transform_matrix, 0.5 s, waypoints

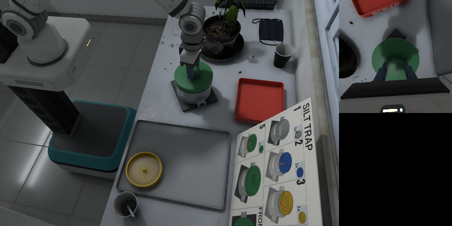R 640 0 127, 0 0 -100, -23 -97 0, 44. Base. Camera 746 -618 819, -19 51 -84, 97 21 -9
matrix: 0.972 -0.233 0.003 0.640 -0.233 -0.972 0.004 0.000 0.002 -0.004 -1.000 0.127; gripper: 0.044
base: 0.000 0.000 0.000

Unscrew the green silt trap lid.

matrix: 0.973 -0.233 -0.004 0.641 -0.233 -0.973 -0.002 0.000 -0.003 0.003 -1.000 0.126; gripper: 0.061
